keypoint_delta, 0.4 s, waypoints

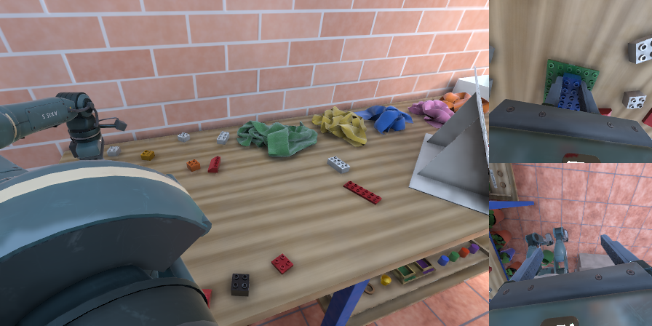R 420 167 -154, 0 100 0, 59 0 -81, 110. L -409 419 553, 0 100 0, 40 0 -92, 30. Base. Head 54 34. Camera 445, 0 57 82, 100 0 0

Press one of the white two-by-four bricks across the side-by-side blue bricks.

R500500500 L499499500508499486496499514 B500500500
